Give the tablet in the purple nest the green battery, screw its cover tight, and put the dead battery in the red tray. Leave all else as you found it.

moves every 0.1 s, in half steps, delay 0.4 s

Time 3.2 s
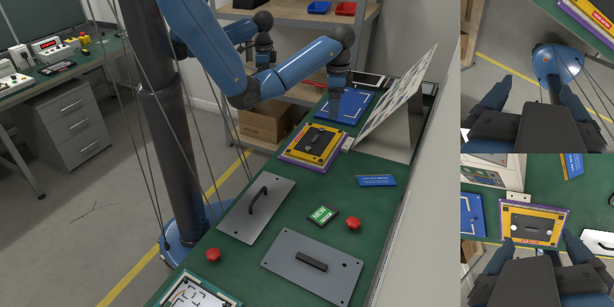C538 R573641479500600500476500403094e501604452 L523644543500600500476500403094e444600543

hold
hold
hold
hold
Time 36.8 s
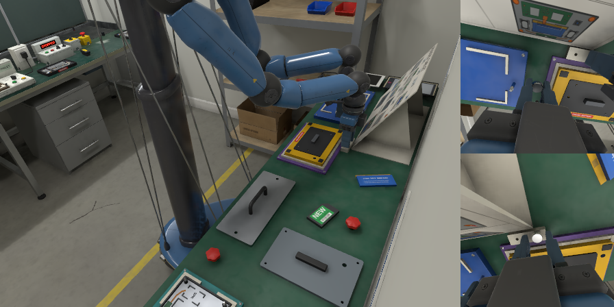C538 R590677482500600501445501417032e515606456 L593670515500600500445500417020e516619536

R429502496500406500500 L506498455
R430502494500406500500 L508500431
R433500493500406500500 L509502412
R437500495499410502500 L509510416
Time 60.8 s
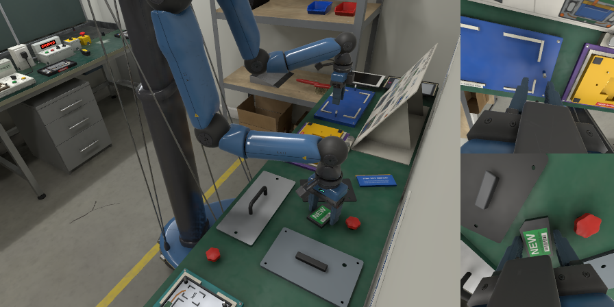C538 R553684406500600500566500425054e478622434 L595666535500600500445500417034e516619541

R500462500
R499442502
R501430507500506500500
R505440532500532500500
R507458558500558500500
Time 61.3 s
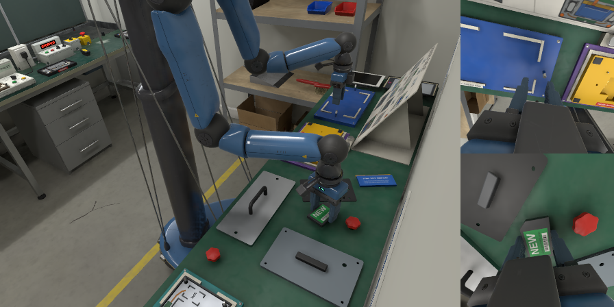C538 R553682406500600500566500425051e478622434 L595666535500600500445500417034e516619541

R511480576500576500500
R512494586502586501500
R510500590503590499500
R510500590501590498500
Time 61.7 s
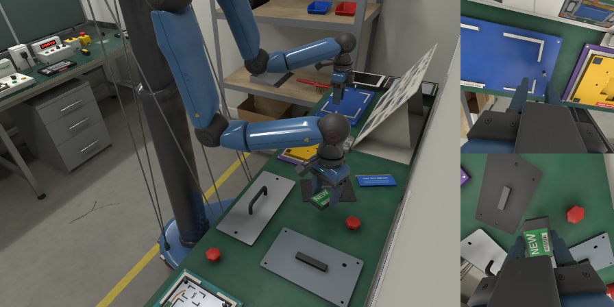C538 R554669411500600499552500415051e478622434 L595666535500600500445500417034e516619541

R512500591501590498500
R513500589503590499500
R512500591502592501500
R513500594502594501500
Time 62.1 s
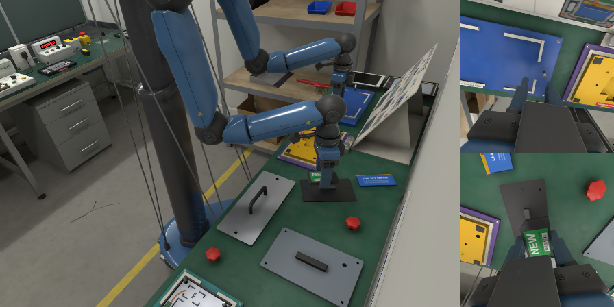C538 R556667430500600499490499400051e477622437 L595666536500600500445500417034e516619541

R515500594501596498500
R513500594501596498500
R513498594501596498500
R513498594502596501500
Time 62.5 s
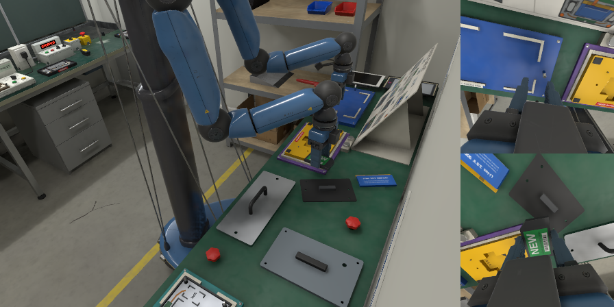C538 R558667450500600499429499430051e480622440 L595666535500600500445500417034e516619541

R512498591502592501500
R511500584501586498500
R509508567501568498500
R506520544502544501500
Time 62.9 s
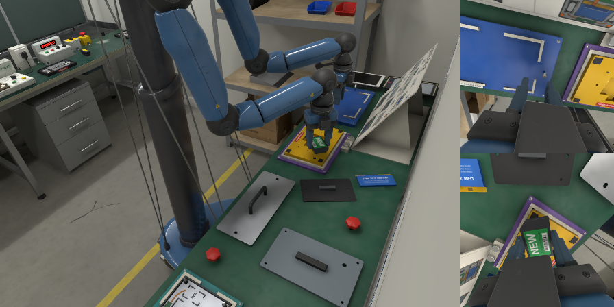C538 R561667470500600499400500495051e485620445 L595666535500600500445500417034e516619541

R502530522502524501500
R501532507
R500524500501502498500
hold
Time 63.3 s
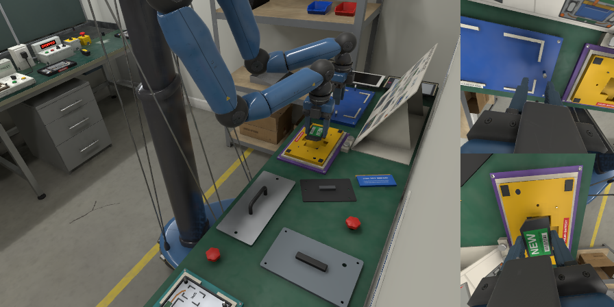C538 R563669487500600500413500549051e492618451 L595666536500600500445500417034e516619541

hold
hold
R500506500
R500514500
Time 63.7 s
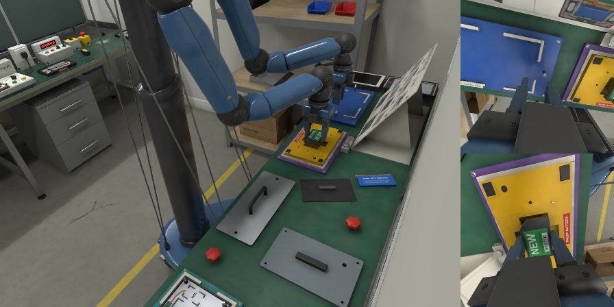C538 R563675489500600500417500555051e492618452 L595666535500600500445500417034e516619541

R500516500
R500514500
R500514500
R499516502
R498520499
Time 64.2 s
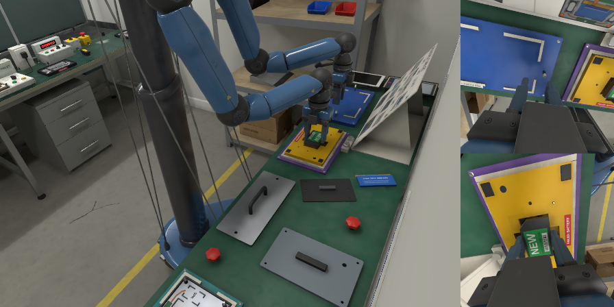C538 R563676489500600500417500555051e492618452 L595666536500600500445500417034e516619541

R498522499
hold
R498514499
hold
